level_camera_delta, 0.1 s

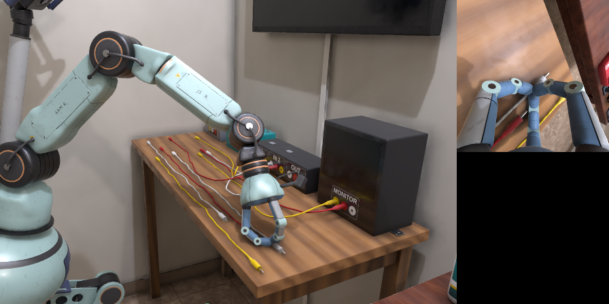R 100 432 688, 23 84 -50, -60 -28 -75, 2, tips 0 -9 132, 6 4 130, -8 7 133. Base. Camera 436, 0 31 95, 100 -1 0

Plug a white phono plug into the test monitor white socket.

R500503499500500500499t500504497i496497498m507494495 B500500500
